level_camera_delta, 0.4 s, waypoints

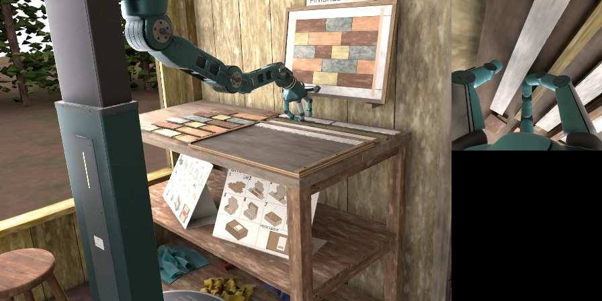R 267 438 1783, 19 97 14, -77 24 -60, 31, tips 0 -56 152, 7 4 145, -7 4 145. Base. Camera 452, -2 29 96, 100 8 0

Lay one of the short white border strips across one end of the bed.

R500503500496500504497t500500500i498499499m502499499 B500500500
